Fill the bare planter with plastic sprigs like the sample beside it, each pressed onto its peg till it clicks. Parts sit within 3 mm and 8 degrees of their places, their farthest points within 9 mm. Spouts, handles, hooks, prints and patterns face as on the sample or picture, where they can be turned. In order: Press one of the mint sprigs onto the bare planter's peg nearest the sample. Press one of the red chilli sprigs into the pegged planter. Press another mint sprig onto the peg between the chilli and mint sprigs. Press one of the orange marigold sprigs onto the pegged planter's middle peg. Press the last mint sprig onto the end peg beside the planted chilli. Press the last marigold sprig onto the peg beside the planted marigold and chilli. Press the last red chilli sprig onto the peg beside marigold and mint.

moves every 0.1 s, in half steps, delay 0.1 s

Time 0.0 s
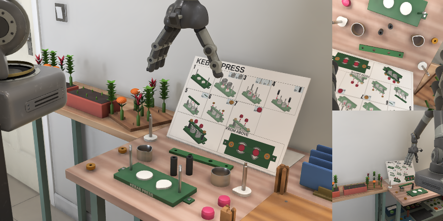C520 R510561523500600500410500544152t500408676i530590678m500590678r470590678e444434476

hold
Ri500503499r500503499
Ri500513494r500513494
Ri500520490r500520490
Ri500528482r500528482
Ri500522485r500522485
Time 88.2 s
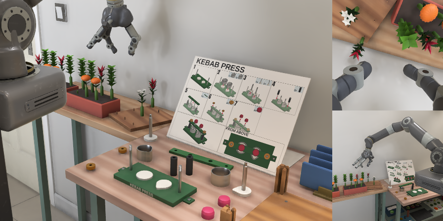C520 R458575640509596526409498542050t500462676i530625657m500536678r470623658e452471531

R581550516498520497500
R568556514498516497500
R550562510499512498500
R534560506501508497500
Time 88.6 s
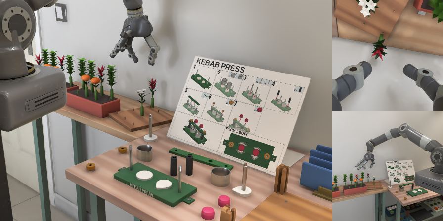C520 R476586644514597522417500555050t500462676i530625657m500536678r470623658e455484537

R515546503
R505528501
R500512500
R500504500500500500500
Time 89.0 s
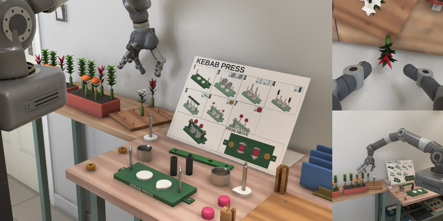C520 R481596645516597521419500558050t500462676i530625657m500536678r470623658e456492540

hold
hold
R502504503
R505508509
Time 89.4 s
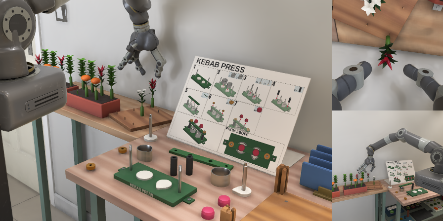C520 R481597645516597521419500558050t500462676i530625657m500536678r470623658e456492540

R508518514
R509526516
R506530510501500502500
R502526503
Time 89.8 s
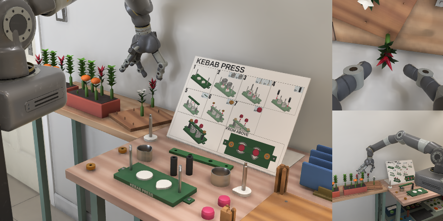C520 R483601648515597521419500558050t500462676i530625657m500536678r470623658e456498543

R502520499
R500512500t500504500m500495500
R500508500t500512500m500487500
R500504500t500512500
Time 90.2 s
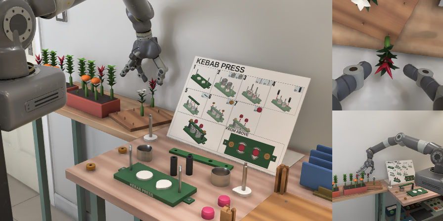C520 R483605648515597521419500558049t500463676i530625657m500535678r470623658e456501543

Rt500512500m500487500
Rt500501500m500497499
Rt500501499i500498502m500495498r500499501
Ri500496503m500495497r500497502
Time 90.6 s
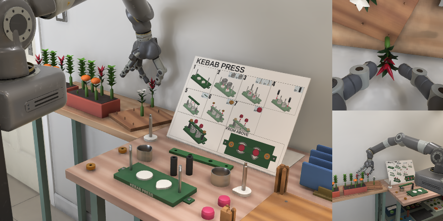C520 R483606648515597521419500558033t500471677i530625657m500527680r470623658e456501544

Ri500495504r500496503
Ri500496503m500497499
R500498500i500494504r500494504
R500488500i500494505r500494504
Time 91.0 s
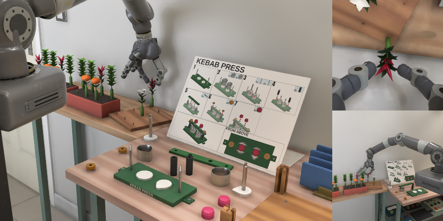C520 R483606648515597521419500558033t500470676i530620661m500526678r470619661e456501544

R500474500
R497452499
R493430500
R479414500500498500500t500503499i500501499m500496499r500499501
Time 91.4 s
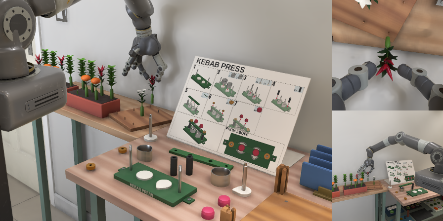C520 R483600648515597522419499558033t500470676i530614666m500526678r470614665e456498543

R465406504
R447410505497496499500e477452488
R434420506497494499500i500499501
R424434509498492501500
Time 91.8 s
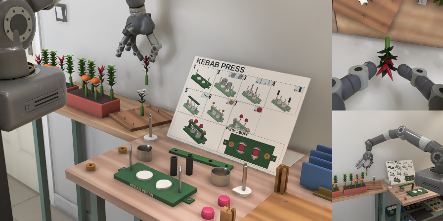C520 R475580649515596522417500556032t500470676i530615665m500526678r470613666e452486540

R414444511500492500500
R408452509500492500500i500501499
R406456508498490501500
R406458508498490501500
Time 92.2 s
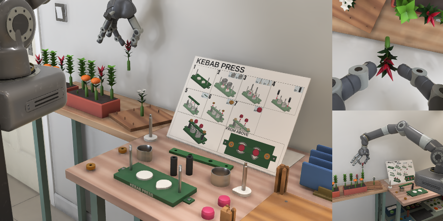C520 R457567651513596523414500551032t500471676i530614666m500526678r470613666e444477539

R407458510500492500500i500499500
R404460509500492500500
R404462509500490500500
R404472509500490500500
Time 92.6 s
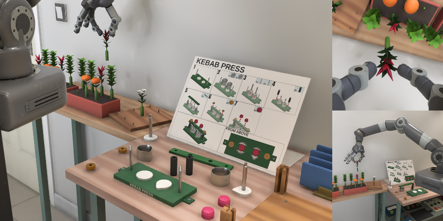C520 R435558653512597523411500545032t500471676i530613666m500526678r470613666e434473540

R404486509498490501500
R413514509500492500500
R429542509500492500500
R452564505e489528518
